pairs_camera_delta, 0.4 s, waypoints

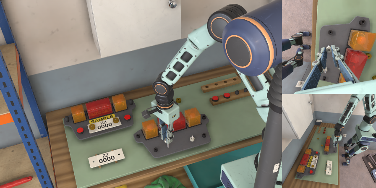R 104 173 1479, 8 75 65, -64 -47 61, 17. Base. Camera 1187, -8 -76 -64

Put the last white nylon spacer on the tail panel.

position x=+5 y=+5 z=+6 rotation rx=+0.0 ry=+0.0 rz=+0.1 grip=-3 | base forward=+0 left=+0 turn_left=+0.0
